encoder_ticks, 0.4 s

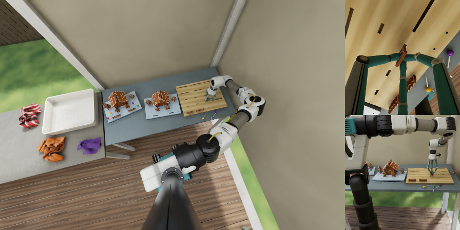R joints 67 78 -97 71 -85 60 1, 436 -589 62, 0 0 -100, -99 16 0, 2, tips 0 -10 199, 4 4 199, -4 4 199. Torso joints 525. Base. Camera 25 -36 1185, 33 -14 -93, -40 -92 -1
2815,2937,939,2857,1084,2733,2062,2,0,-10,199,4,4,199,-4,4,199,525,0,0,2048

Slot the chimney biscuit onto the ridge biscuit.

2874,2900,972,2954,1016,2824,2216,25,0,12,191,-20,-12,185,19,-11,186,525,0,0,2048
